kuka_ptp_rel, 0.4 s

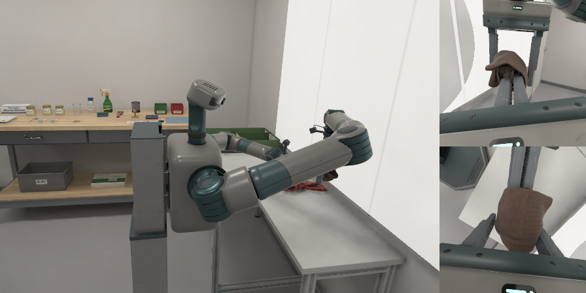R joints 112 8 -98 80 112 -89 -46, 612 46 1029, 0 0 -100, 89 45 0, 79. L joints 67 59 -75 125 -125 0 -145, 598 74 1050, 45 -89 4, -88 -43 21, 5. Torso joints 606. Base. Camera -87 -1003 1536, 21 93 -31, 98 -21 4

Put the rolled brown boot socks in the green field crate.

R: PTP_REL {A1 -0.04, A2 -0.17, A3 0.01, A4 -0.32, A5 0.09, A6 -0.26, A7 -0.11}
R: GRIP(73.0)
L: GRIP(0.0)
